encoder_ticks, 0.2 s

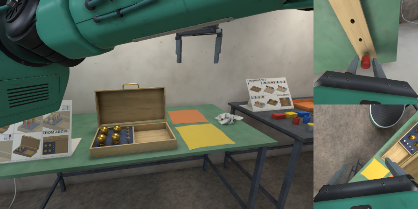R joints 149 83 -128 122 -73 104 -141, 406 -433 478, 0 0 -100, 0 100 0, 110. L joints 73 76 -115 59 113 -40 -9, 488 779 75, 20 6 -98, -27 96 0, 40. Torso joints 782. Base. Camera -116 -583 494, 82 48 -30, 50 -87 -2
3739,2992,597,3441,1214,3232,447,110,2878,2913,736,2724,3330,1590,1949,40,782,0,0,2048

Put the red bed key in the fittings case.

3739,2992,597,3441,1214,3232,447,110,2878,2913,737,2723,3330,1588,1948,35,782,0,0,2048
